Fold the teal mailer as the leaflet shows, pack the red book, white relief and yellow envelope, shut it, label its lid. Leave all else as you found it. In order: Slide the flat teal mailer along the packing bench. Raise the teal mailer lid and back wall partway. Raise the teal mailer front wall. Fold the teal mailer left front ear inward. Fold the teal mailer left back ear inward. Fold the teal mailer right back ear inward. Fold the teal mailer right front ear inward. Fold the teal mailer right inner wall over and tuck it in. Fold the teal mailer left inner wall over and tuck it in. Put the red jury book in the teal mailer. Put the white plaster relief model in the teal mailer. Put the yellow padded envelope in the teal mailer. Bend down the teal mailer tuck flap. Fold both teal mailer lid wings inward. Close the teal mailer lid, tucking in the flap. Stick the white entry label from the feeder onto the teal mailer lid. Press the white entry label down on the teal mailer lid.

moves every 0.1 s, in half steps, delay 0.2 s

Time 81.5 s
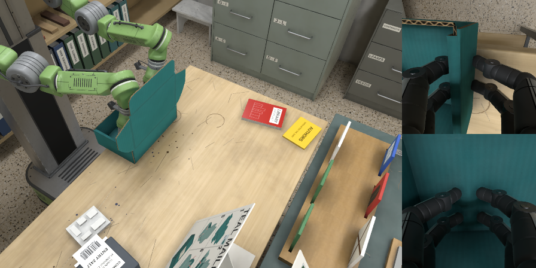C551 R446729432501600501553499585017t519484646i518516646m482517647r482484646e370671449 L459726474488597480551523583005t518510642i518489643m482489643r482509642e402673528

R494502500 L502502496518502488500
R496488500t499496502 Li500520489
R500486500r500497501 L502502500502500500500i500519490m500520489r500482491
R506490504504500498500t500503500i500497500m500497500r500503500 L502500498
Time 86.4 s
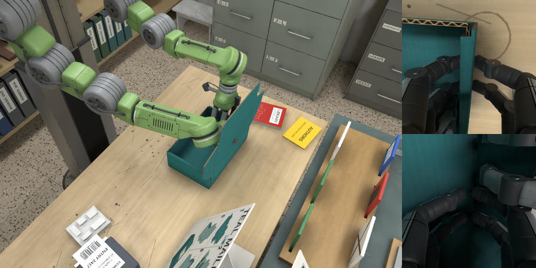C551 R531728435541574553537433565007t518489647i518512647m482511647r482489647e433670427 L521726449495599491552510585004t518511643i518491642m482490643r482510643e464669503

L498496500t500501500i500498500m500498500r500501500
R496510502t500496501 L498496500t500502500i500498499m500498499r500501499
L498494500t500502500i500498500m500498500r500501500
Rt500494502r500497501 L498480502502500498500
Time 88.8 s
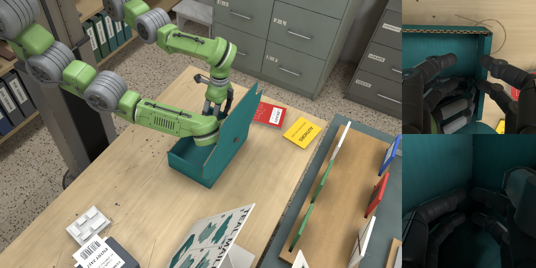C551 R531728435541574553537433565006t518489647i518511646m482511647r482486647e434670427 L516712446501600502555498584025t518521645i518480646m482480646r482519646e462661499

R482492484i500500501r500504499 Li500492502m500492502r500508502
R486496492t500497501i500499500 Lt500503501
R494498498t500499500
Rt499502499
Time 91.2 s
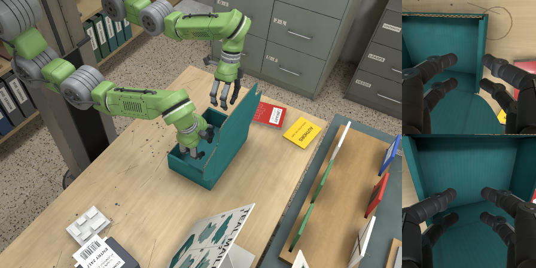C551 R497702404523594524549467581030t518477647i518523647m482523647r482477647e416662425 L521699447493597476554524581030t519523646i518477647m482477646r482523647e464658506

R411488421490500504500t500487500i500512500m500513500r500487500 L539512587512488498500t500513500i500486500m500486500r500514500
R407494414492500500500t500484500i500516500m500516500r500484500 L552514607516486498500t500516500i500483500m500483500r500517500
R411494417494500500500t500483500i500518500m500518500r500482500 L560514605518486498500t500517500i500482500m500482500r500518500e526504520
R441496447496500500500t500483500i500519500m500518500r500482500e484498488 L579514567520486498500t500518500i500481500m500482500r500518500e554498495
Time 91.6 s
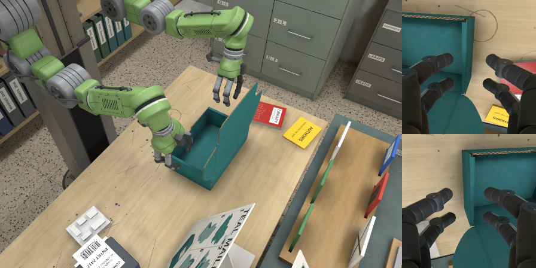C551 R480698389520597515550477583049t518467647i518531647m482532647r482468647e407662423 L526701459495598481549519585050t519533647i518467647m482467647r482533647e465658510

Rt500483499i500519499m500519499r500481499 L598520524520484496500t500518500i500481500m500482500r500518500
R498502498t500484499i500518499m500518499r500482499 L606540488520484494500t500515500i500482500m500482500r500518500
Rt500487500i500514500m500514500r500486500 L596556474518486494500t500513500i500485499m500485499r500516499
Rt500492500i500508500 L556540479t500509500
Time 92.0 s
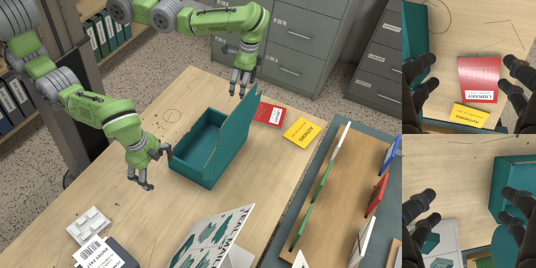C551 R470698380521597512550479584093t518445647i518554647m482554647r482446647e404662422 L544705471497600494540507591096t519556647i518444647m482445647r482555647e480657506

Rr500496500 L518512492t500507500
Rm500501500 Li500498500m500498500
Lt500501500
Lt500499500
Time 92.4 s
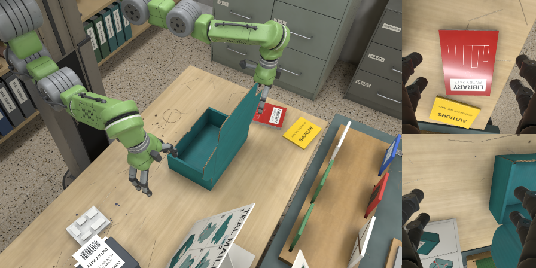C551 R471698380520597512550479584114t518435647i518565647m482565647r482435647e404662422 L555712468499600500536501593120t519569647i518433646m482433646r482568646e486656503

hold
R502502498 L502502498
L500502498
R498500500
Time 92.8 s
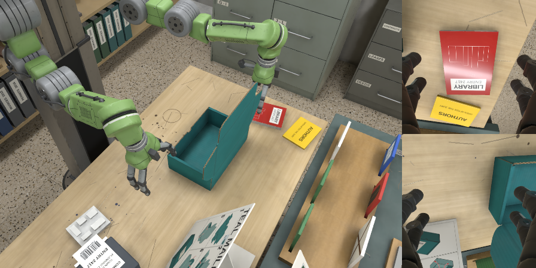C551 R470698380520597512550479584114t518435647i518565647m482565647r482435647e404662422 L554712468500600500536500593121t519568647i518432647m482432646r482568646e486656503

hold
hold
R498498502
L506512498500498500500e510490494
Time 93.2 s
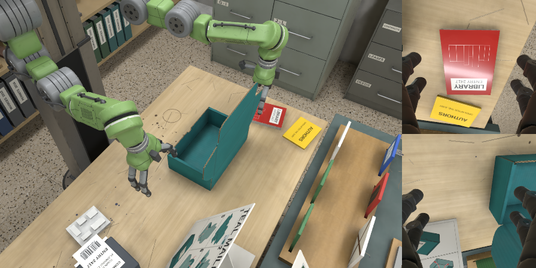C551 R470698379520597512550479584114t518435647i518565647m482565647r482435647e404662422 L554712468500600500536500593121t519568647i518432647m482432646r482568646e485656502

L518536494
L528552492
L530558491
L524550494500498498500
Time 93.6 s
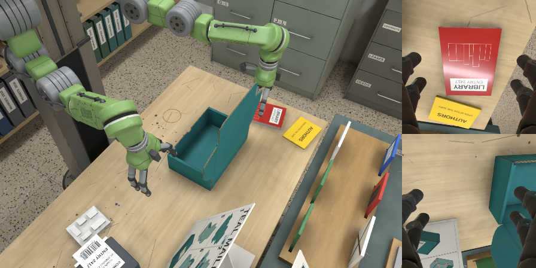C551 R470698380520597512550479584114t518435647i518565647m482565647r482435647e404662422 L557717467499600500535500594121t519568647i518432647m482432646r482568646e489656501

L510542498
L500532500
L498526500
L498518500
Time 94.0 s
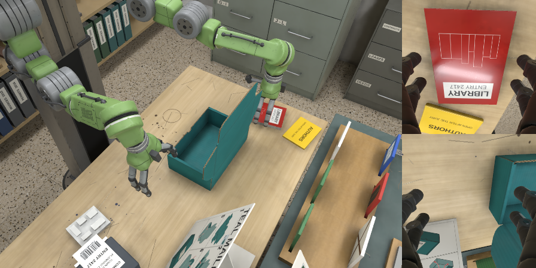C551 R471698379520597512550479584114t518435647i518565647m482565647r482435647e404662422 L561728465499600500534500594121t519568647i518432647m482432646r482568646e492657499

L498510502
hold
hold
Lt500494500i500506500m500506500r500494500
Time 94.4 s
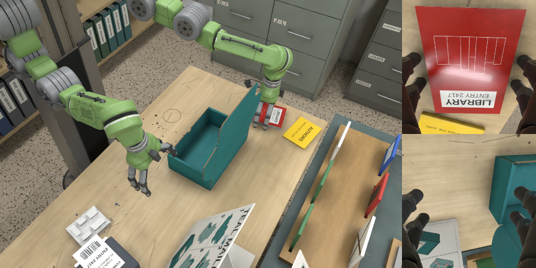C551 R470698380520597512550479584114t518435647i518565647m482565647r482435647e404662422 L561731465500600500534500594121t519568647i518432647m482432646r482568646e493657499

Lt500489500i500511500m500512500r500488500
Lt500488500i500512500m500513500r500488500
Lt500491500i500505500m500506500r500494500
Li500506500m500500501r500499500
Lt500501501i500509501m500510501r500490501
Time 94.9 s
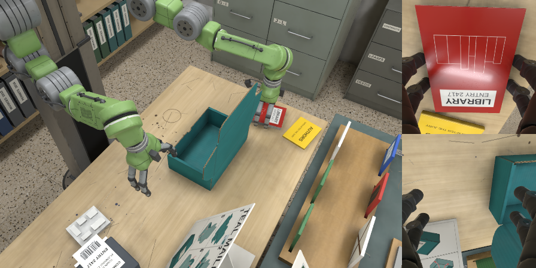C551 R470698380520597512550479584114t518435647i518565647m482565647r482435647e404662422 L562731465500600500534500594103t519559646i518440646m482441646r482559646e493657499

Lt500496502i500518502m500520502r500482502
Lt500490503i500525502m500528501r500474501
Lt500488502i500523502m500524501
Li500521501
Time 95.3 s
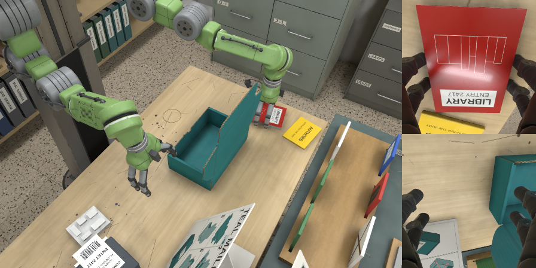C551 R470698379520597512550479584114t518435647i518565647m482565647r482435647e404662422 L562730465500600500534500594100t519560648i518443647m482443647r482559646e493657499

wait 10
R498496504
hold
hold
hold
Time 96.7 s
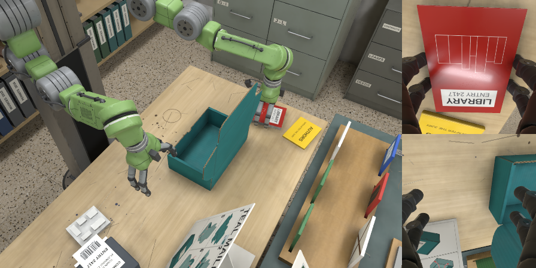C551 R470698380520597512550479584114t518435647i518565647m482565647r482435647e404661422 L562730465500600500534500594100t519559648i518443647m482443647r482559646e493657499

L496476502
L494444504
L486412506500490498500
L470402513500478500500
L446406521500466500500
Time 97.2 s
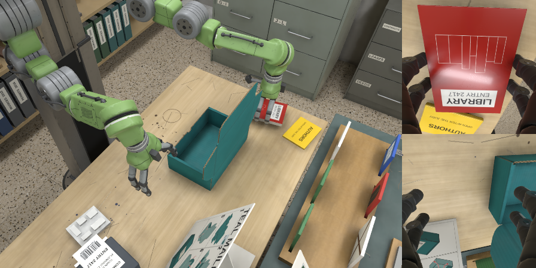C551 R471698380520597512550479584114t518435647i518565647m482565647r482435647e404661422 L561721466500600500532500595100t519559648i518443647m482443647r482559646e491655500

L426420529500456502500
L405452536500450502500
L394480530500448502500
L398498494502444504500
